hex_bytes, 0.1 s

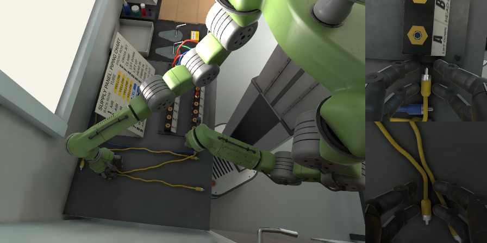R -264 956 179, 22 97 -13, -51 0 -86, 18, tips 18 -17 147, 18 17 147, -18 17 146, -18 -17 146. L 88 956 305, 1 97 26, 100 0 -6, 17, tips 19 17 146, 18 -17 147, -18 -17 146, -18 16 146. Base. Camera 1776, 3 92 39, 100 -3 0

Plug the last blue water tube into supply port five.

800800800800800800DC0800800800800800800800800800800800800800800800800800800DC4800800800800800800800800800800800800800800800
